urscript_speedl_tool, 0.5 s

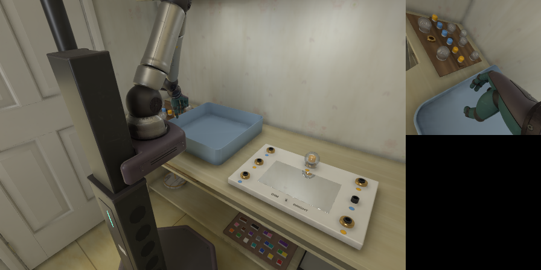R -157 474 1084, 0 100 -1, 20 1 98, 47, tips 15 16 124, 24 77 125, 7 78 126, -10 41 66, -21 39 60. Base. Camera 606, -3 49 87, 100 5 0

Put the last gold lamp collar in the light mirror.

speedl(in_tool([0.194, 0.152, -0.001, -0.01, 0.00, -0.13]), a=5)
rq_move(130)
set_thumb([0.000, 0.000, 0.000])
set_index([0.000, 0.000, 0.000])
set_middle([0.000, 0.000, 0.000])
set_ring([0.000, 0.000, 0.000])
set_little([0.000, 0.000, 0.000])
set_base([0.000, 0.000, 0.000])
